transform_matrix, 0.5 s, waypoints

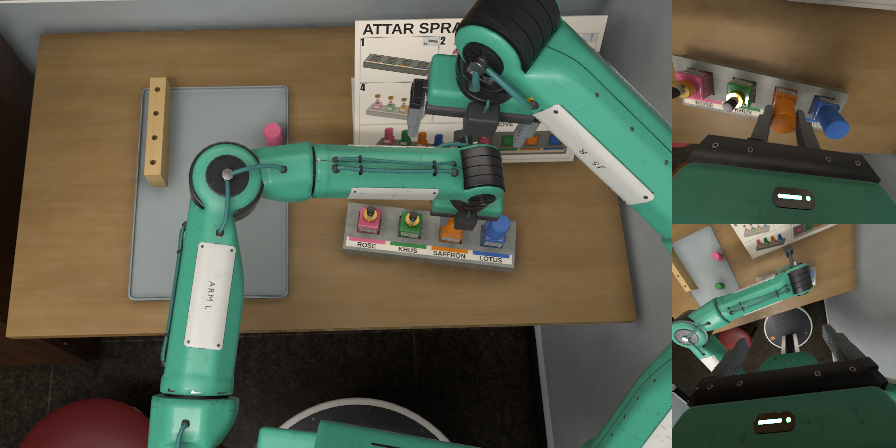R 489 -47 562, 0 1 -100, 0 -100 -1, 110. L 545 -102 99, 0 1 -100, 2 -100 -1, 33. Base. Camera 101 60 1344, 32 3 -95, 11 -99 0
right matrix: 1.000 -0.001 0.003 0.489 -0.001 -1.000 0.007 -0.047 0.003 -0.007 -1.000 0.562; gripper: 0.110
left matrix: 1.000 0.021 -0.001 0.545 0.021 -1.000 0.008 -0.102 -0.001 -0.008 -1.000 0.099; gripper: 0.033
base: 0.000 0.000 0.000

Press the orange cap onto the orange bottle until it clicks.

right matrix: 1.000 -0.001 -0.001 0.490 -0.001 -1.000 -0.001 -0.047 -0.001 0.001 -1.000 0.561
left matrix: 1.000 0.020 -0.004 0.545 0.020 -1.000 0.006 -0.102 -0.004 -0.006 -1.000 0.084; gripper: 0.022
